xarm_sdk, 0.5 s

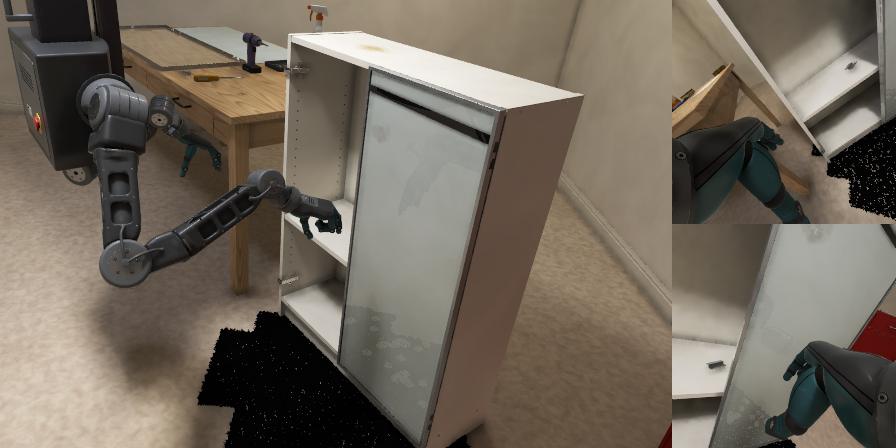R 457 -456 646, 33 5 -94, 80 -54 26, 39, tips 15 10 125, 15 84 126, 6 43 74, -10 40 66. L 345 49 643, 0 0 -100, -100 0 0, 96, tips 15 12 123, 21 -106 124, 4 -106 125, -13 -107 122. Base. Camera -274 -1396 1321, 56 68 -48, 80 -60 8
right.set_servo_cartesian([457.2, -456.2, 645.6, 164.8, -12.7, 59.2])
right.set_gripper_position(346)
right.move_thumb(15.2, 9.5, 124.7)
right.move_index(15.2, 83.9, 125.6)
right.move_middle(6.1, 43.3, 74.1)
right.move_ring(-10.1, 40.1, 66.0)
left.set_servo_cartesian([345.3, 48.9, 643.3, 180.0, 0.0, -90.0])
left.set_gripper_position(850)
left.move_thumb(15.1, 12.0, 123.1)
left.move_index(21.1, -105.6, 124.2)
left.move_middle(4.0, -106.2, 125.3)
left.move_ring(-12.6, -106.9, 121.5)
base.move(0.0, 0.0, 0.0)

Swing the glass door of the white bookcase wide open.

right.set_servo_cartesian([470.7, -434.0, 632.6, 159.1, -23.2, 42.2])
right.set_gripper_position(364)
right.move_thumb(15.3, 8.2, 124.9)
right.move_index(15.3, 85.7, 125.5)
right.move_middle(6.7, 43.3, 74.0)
right.move_ring(-9.9, 40.2, 66.3)
left.set_servo_cartesian([345.2, 49.1, 643.4, 180.0, 0.0, -90.0])
